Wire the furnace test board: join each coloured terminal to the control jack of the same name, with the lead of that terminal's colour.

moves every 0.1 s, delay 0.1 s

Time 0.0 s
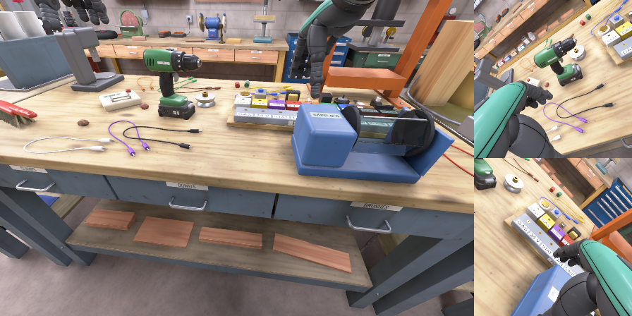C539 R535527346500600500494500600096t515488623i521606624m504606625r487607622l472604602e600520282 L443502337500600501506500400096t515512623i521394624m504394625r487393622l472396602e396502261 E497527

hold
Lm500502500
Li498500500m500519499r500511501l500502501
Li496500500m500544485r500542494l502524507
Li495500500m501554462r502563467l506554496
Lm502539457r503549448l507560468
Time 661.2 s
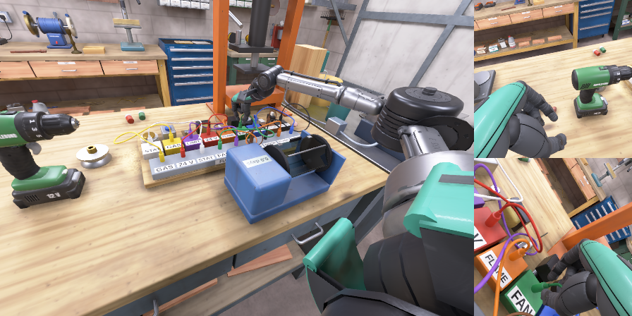C538 R511579414509598520429492570005t515533624i515561625m506544574r490540566l479539560e581530325 L372530280540588526556500417010t515472625i515435626m507457574r490460566l478461559e390523172 E461533

Rt500504500i501496500
Rt500504500i500496500
Rt500504500i500496500
Rt500499500i500496500
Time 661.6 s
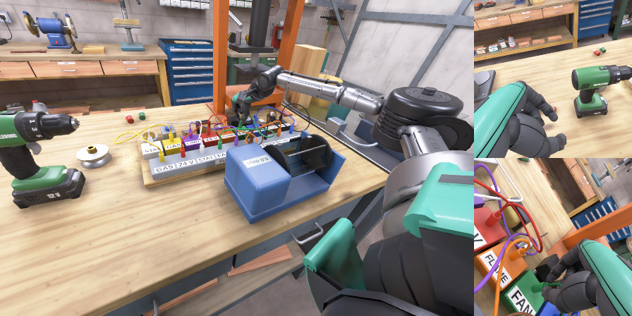C538 R511580414508598520429492570000t515537625i516556626m506544574r490540566l479539560e581530325 L372530280540588526556500417010t515472625i515435626m507457574r490460566l478461559e390523172 E461533

Rt500502499i500498499
Rt500508498i501493498m500500499r500500498l500500499
Rt501512496i502489496m500500497r500500497l501500497
hold
Rm500500497r500500497l501501497
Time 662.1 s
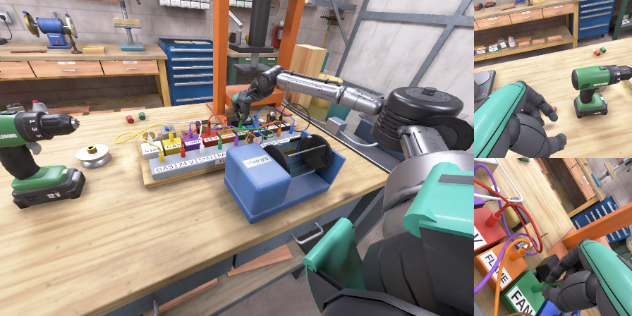C538 R511579414508598520429492570000t515538624i516555626m506544572r490540564l479539558e581530325 L372530280540588526556500417010t515472625i515435626m507457574r490460566l478461559e390523172 E461533

Rm500500497r500500497
R500502500m500500497r500500497l500500498
R500505500m500500497r500500497l500500498
R501507500
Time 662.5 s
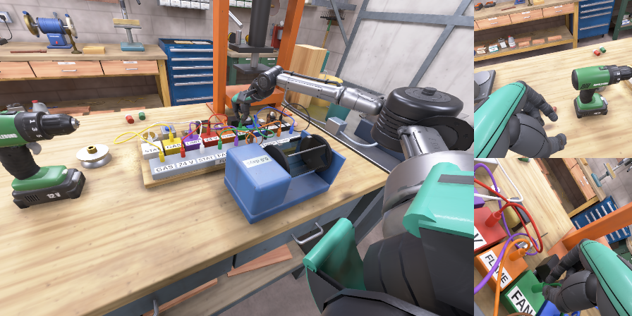C538 R511580414508598520429492570000t515538624i516555625m506544568r491540560l479539554e581530325 L372530280540588526556500417010t515472625i515435626m507457574r490460566l478461559e390523172 E461533

R501509500m500500497r500501497l500501498
R501511500
R502513500m500500497l500501498
R502515501t502510497r499501499
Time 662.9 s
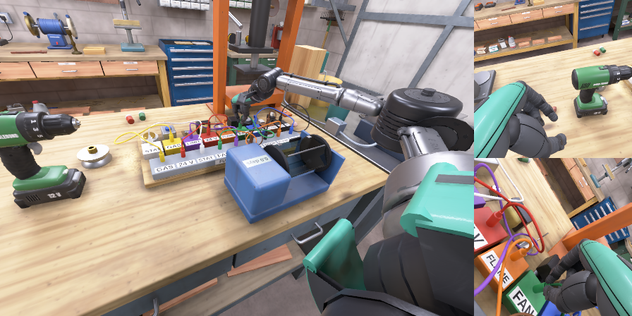C538 R511580414508598521429491570000t514539624i516555625m507544565r491541557l479541552e581531326 L372530280540588527556500417010t515472625i515435626m507457574r490460566l478461559e390523173 E461533

R502517501
R502518502m500501499r499501499l500501499
R503521502
R503523502
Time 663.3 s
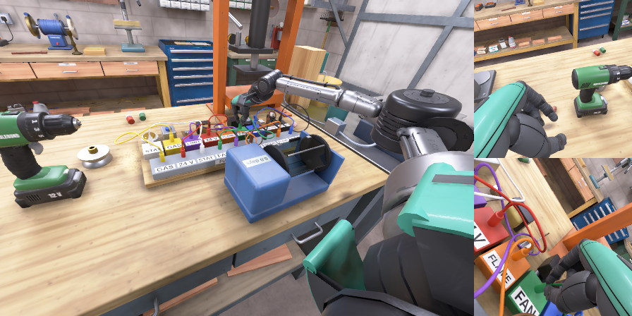C538 R510581414507597521429490570000t513539623i516555625m507545563r490542556l478542551e581531326 L372530280540588527556500417010t515472625i515435626m507457574r490460566l478461559e390523173 E461533

R504525502t503507499i501493498l500500501
Rm500499502r500500501
Rr500500502l501499502
R503519503e498498501
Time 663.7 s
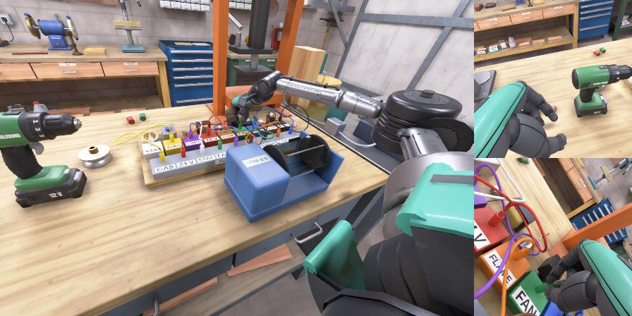C538 R510581415507597522429489570000t512540624i516555626m507544565r490542557l478541552e581532327 L372530280540588527556500417010t515472625i515435626m507457574r490460566l478461559e390523174 E461533

R502513503
R501506504
R501501503
R501501502t503509498i502491497m500500501
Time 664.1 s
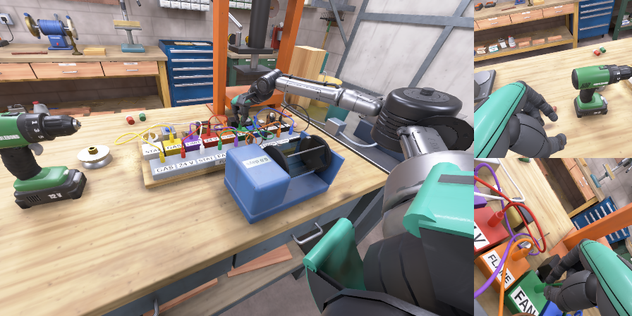C538 R510581414508598520429491570000t513538624i516555626m507544565r490542558l478541553e580530326 L372530280540588526556500417010t515472625i515435626m507457574r490460566l478461559e390523173 E461533

Rt503511497i502490497m500501500
Rt502512496i501490496m500501499r500501499l500500499
hold
Ri502489496m500500499r500501498
Rt502506498i501494498m500499501r500499501l500500501
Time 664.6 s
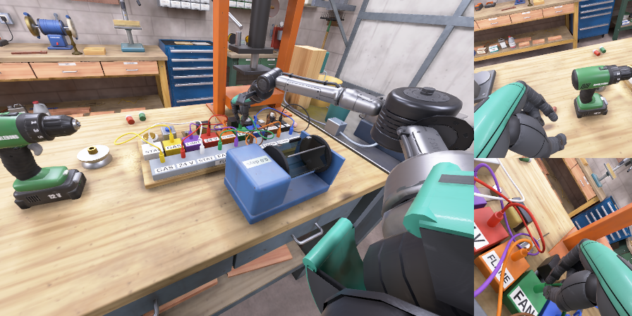C538 R510581414508598520429492570000t514539624i517554626m507545564r490543557l478541552e580530325 L372530280540588526556500417010t515472625i515435626m507457574r490460566l478461559e390523172 E461533

Rt502498499i500503499m500498506r500498504l501499504
Rt501492500i498509500m500497507r500498507l501497505
Rt501491500i498510500m500500507r500499504l501499505
Rt501491500r500500502l500500504
Rt500496500i499503500m499500503r500500502l500500502
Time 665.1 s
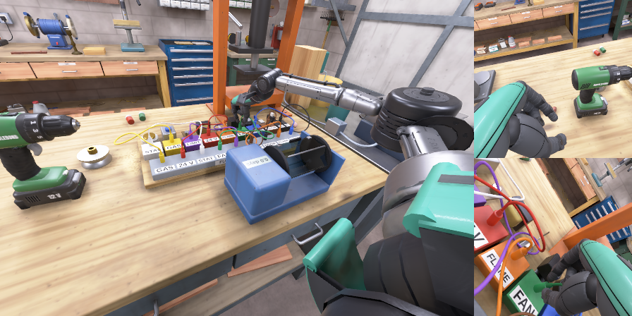C538 R511581414508598520429492570008t515531624i515563625m507543572r490541563l479539558e580530325 L372530280540588526556500417010t515472625i515435626m507457574r490460566l478461559e390523172 E461533

Rt500499500m499500502
Rt500501500r500500502
R500499500
R500498500i500499500
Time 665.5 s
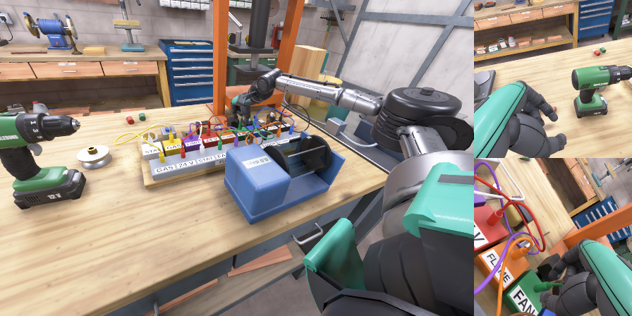C538 R511581414508598520429492570010t515529624i515565625m506543575r490541565l478539559e580530325 L372530280540588526556500417010t515472625i515435626m507457574r490460566l478461559e390523172 E461533

R500497500
R501496500
hold
R500498500
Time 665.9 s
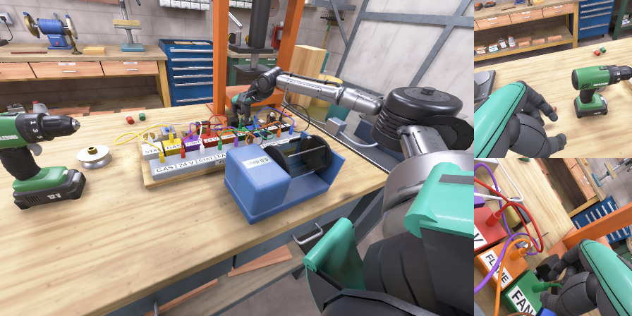C538 R511580414508598520429492570010t515529624i515564625m506543575r490541566l478539559e580530325 L372530280540588526556500417010t515472625i515435626m507457574r490460566l478461559e390523172 E461533

hold
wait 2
R500499501t499501500i500497500
Rt500503500i501495500
R500500500i501495500
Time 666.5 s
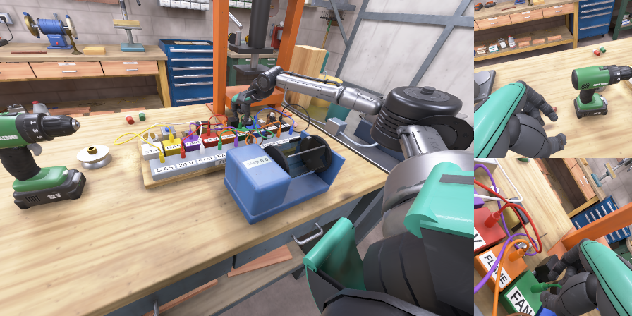C538 R511580414508598520429492570007t515530624i516562626m506543575r490541566l478539559e580530325 L372530280540588526556500417010t515472625i515435626m507457574r490460566l478461559e390523172 E461533

Rt500503501i501495500
Rt500503500i500495500
Rt500504500i500495500
Rt500505500i501494500
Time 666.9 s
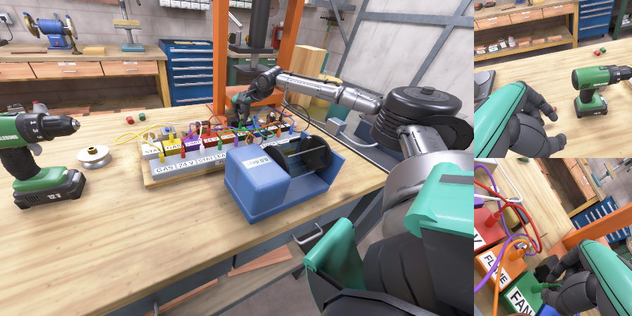C538 R511580414508598520429492570000t515534624i516556626m506543575r490541566l478539559e580530325 L372530280540588526556500417010t515472625i515435626m507457574r490460566l478461559e390523172 E461533

Ri501494499
Rt499501500i500497499
Rt500506498i501492497m500500499
Rt501510497i502488496m501500497r500500497l501501498
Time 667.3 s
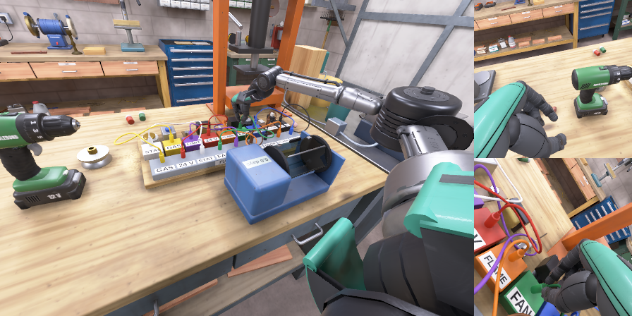C538 R511580414508598520429492570000t515536625i516553626m506543575r490541566l478539559e580530325 L372530280540588526556500417010t515472625i515435626m507457574r490460566l478461559e390523172 E461533

R500503499t501511497i502487496
R501505499m500500497r500500497l501501497
R501507499m500500497r500500497
R502510500t501512496i502487495m500500497l500500498
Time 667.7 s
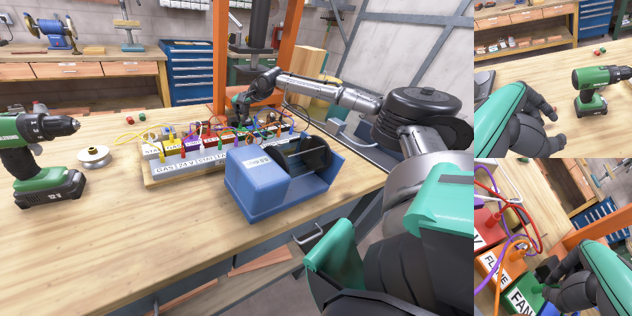C538 R510580414508598520429491570000t514537625i516552626m506544570r490541562l479540556e580530326 L372530280540588526556500417010t515472625i515435626m507457574r490460566l478461559e390523173 E461533

R502512500m500500497r500500497l500500498
R502514500
R503516501m500500497r500501497l500501498
R503518501
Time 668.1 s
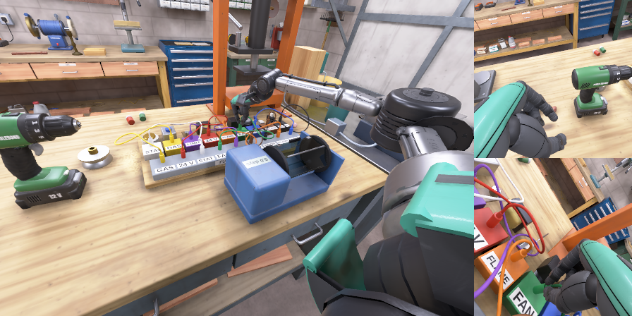C538 R510581414508598521429491570000t513538624i516553626m506544568r490541559l479540554e580531326 L372530280540588527556500417010t515472625i515435626m507457574r490460566l478461559e390523173 E461533

R503519502m500500497r500501498l500501498
R504521502
R504524502m500501498r500501498l500501498
R505526502t504508498i502490497r500501499l500501500
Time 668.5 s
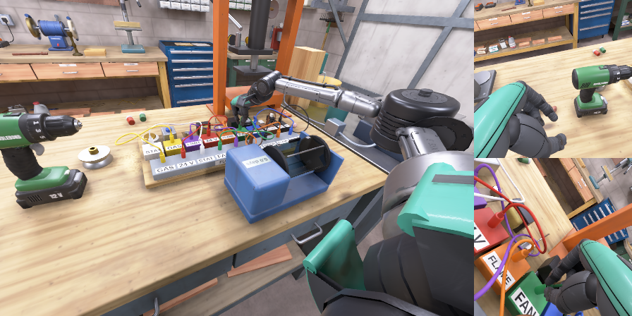C538 R510582415507597522429490569000t512537624i516552626m506544564r490542557l478541552e580531327 L372530280540588527556500417010t515472625i515435626m507457574r490460566l478461559e390523174 E461533

Rm500501501r500500501l501500501
hold
R504520503
R503513503m500499502r500500501l500499501
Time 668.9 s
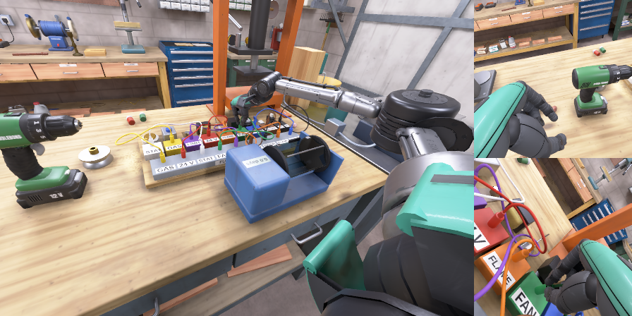C538 R510582415507597522429489570000t512538624i517552626m506545565r490542558l479541552e581531327 L372531280540588527556500417010t515472625i515435626m507457574r490460566l478461559e390523174 E461533

R503507503
R502502502
R502502501
R502502501t502511497i501489496m500501499r499500499l500501499
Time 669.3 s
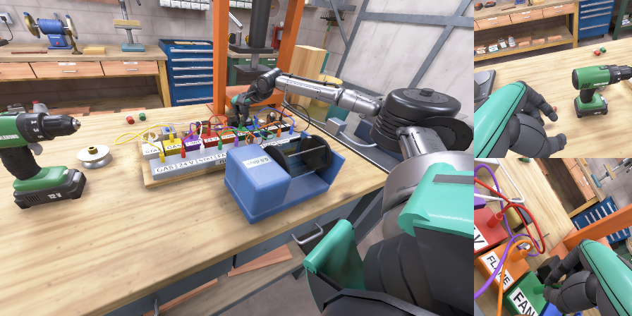C538 R510581414508598520429492570000t513536624i517551626m506544566r490542558l478540553e580531325 L372530280540588526556500417010t515472625i515435626m507457574r490460566l478461559e390523172 E461533

hold
Rt503512497i502488496m500501497r500501498l500501499
Rt503511497i502489496r500501499l500500499
Rt503507498i501494498m500499501r500500501l501499501
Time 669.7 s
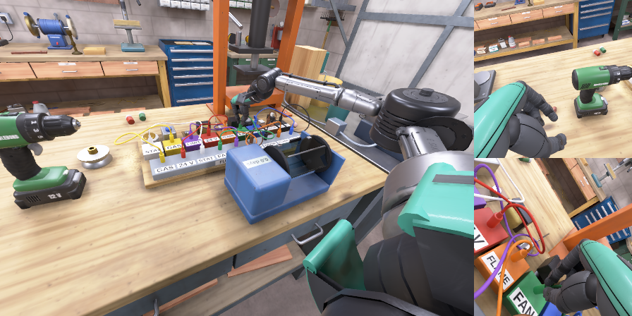C538 R510581414508598520429492570000t513537625i518551626m506545564r490543557l478542552e580531325 L372530280540588526556500417010t515472625i515435626m507457574r490460566l478461559e390523172 E461533

Rt502498499i499506500m500498507r500500504l501498503
Rt502493500i498513501m500500508r500498507l501498506
Rt502493500i498514500m500500506r500499505l500499505
Rt501494500i497517499m500500504r500500503l500500504
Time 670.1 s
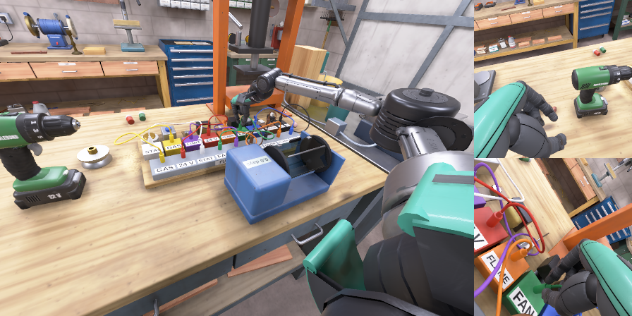C538 R511581414509598520429492570006t515531624i516561626m506544572r490541563l479539557e580531325 L372530280540588526556500417010t515472625i515435626m507457574r490460566l478461559e390523172 E461533

Ri499506499m500500502r500500502l500500502
Rt500499500i500500499m500500501
Rm500500501
Ri500498500r500499501
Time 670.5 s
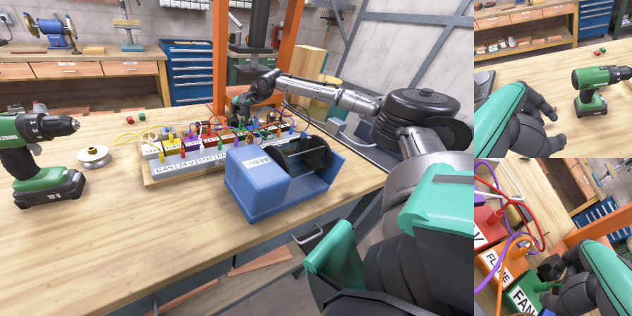C538 R511581414508598520429492570012t515528624i515566625m507544574r490541565l478539559e580531325 L372530280540588526556500417010t515472625i515435626m507457574r490460566l478461559e390523172 E461533

R500498500
R497491497
R494483493
R492476490
R493473488499500501500
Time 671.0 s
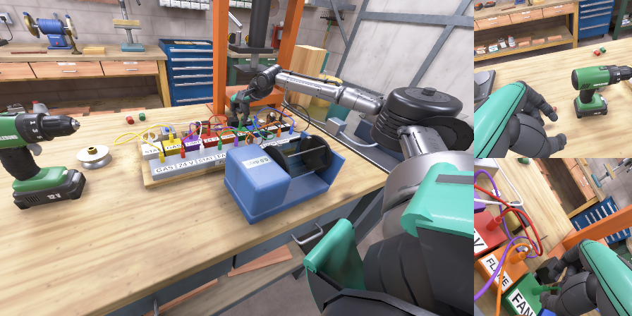C538 R509578412508598520429492570011t515528624i515565625m507544574r490540566l478539559e581530325 L372530280540588526556500417010t515472625i515435626m507457574r490460566l478461559e390523172 E461533

R499468481495501503500
R506465474492501505500
R510463470490501507500
R512462469489502508500
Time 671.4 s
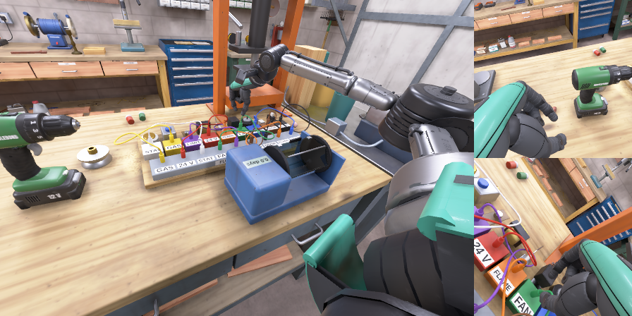C538 R509563403503599512430494571011t515528624i515565625m507544574r490540566l478539559e586529321 L372530280540588526556500417010t515472625i515435626m507457574r490460566l478461559e390523172 E461533

R512462469489502507500
R511463469489502507500
R511464470489502507500
R511467472490502507500
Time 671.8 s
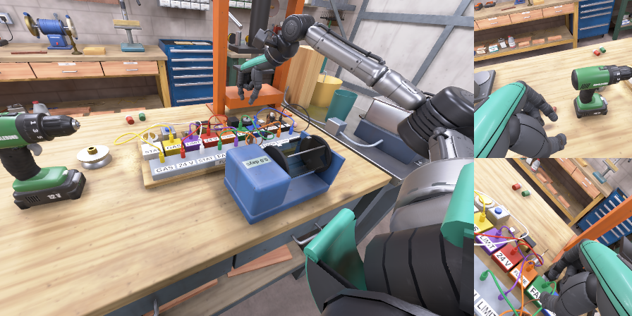C538 R514546389492600497433497574011t515528624i515565625m507544574r490540566l478539559e592529317 L372530280540588526556500417010t515472625i515435626m507457574r490460566l478461559e390523172 E461533

R508474478492501505500
R506482485494501504500
R503491492
R501497498
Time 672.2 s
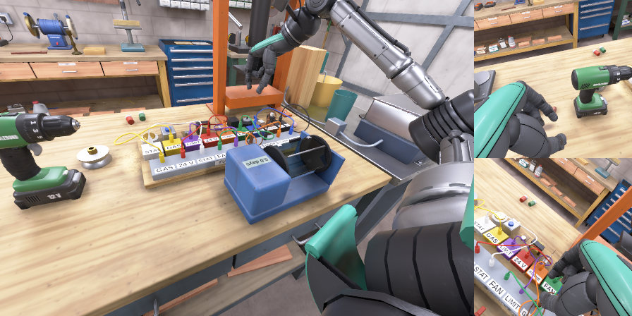C538 R517536380485598488435499576011t515528624i515565625m507544574r490540566l478539559e594529316 L372530280540588526556500417010t515472625i515435626m507457574r490460566l478461559e390523172 E461533

hold
hold
hold
hold
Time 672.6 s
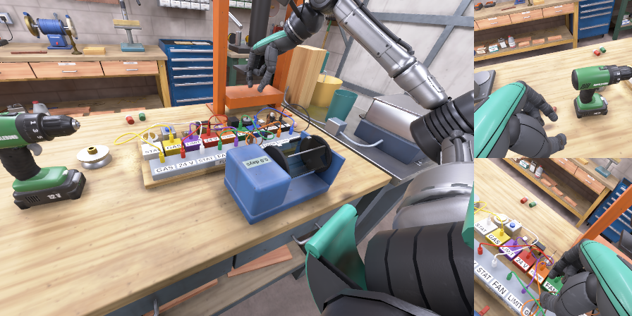C538 R517536380485598487435500576011t515528624i515565625m507544574r490540566l478539559e594529316 L372530280540588526556500417010t515472625i515435626m507457574r490460566l478461559e390523172 E461533

hold
hold
hold
hold
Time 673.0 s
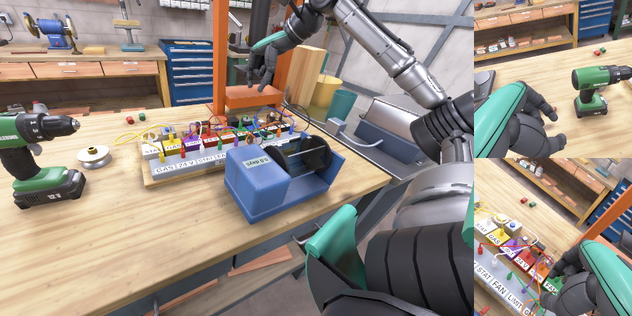C538 R517536380485598487435500576011t515528624i515565625m507544574r490540566l478539559e594529316 L372530280540588526556500417010t515472625i515435626m507457574r490460566l478461559e390523172 E461533

hold
hold
hold
hold
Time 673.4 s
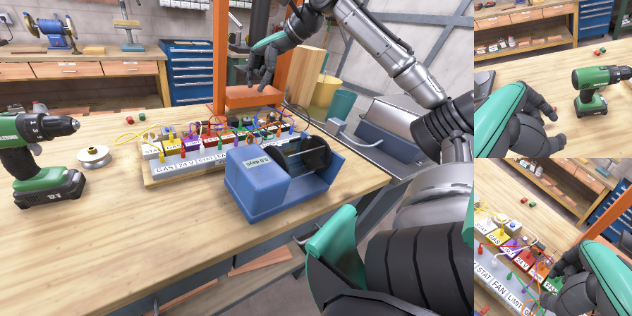C538 R517536380485598487435500576011t515528624i515565625m507544574r490540566l478539559e594529316 L372530280540588526556500417010t515472625i515435626m507457574r490460566l478461559e390523172 E461533

done
